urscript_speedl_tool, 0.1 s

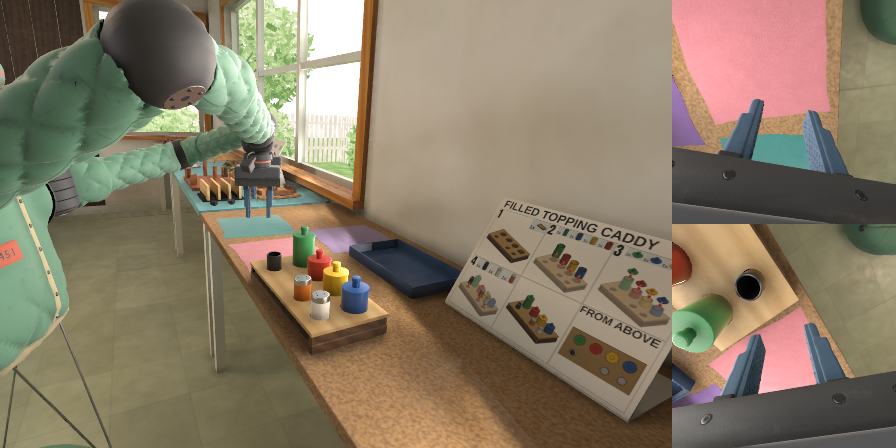R -188 266 954, 0 100 0, -99 0 -13, 40. L -215 266 1160, 0 100 0, -99 0 -13, 40. Base. Camera 1235, 1 29 96, 100 -5 0

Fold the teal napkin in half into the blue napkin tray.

speedl(in_tool([0.020, 0.007, -0.008, 0.00, 0.00, 0.00]), a=5) # right
rq_move(162) # right
speedl(in_tool([0.022, 0.006, -0.013, 0.00, 0.00, 0.00]), a=5) # left
rq_move(162) # left
set_base([0.022, 0.038, 0.08])
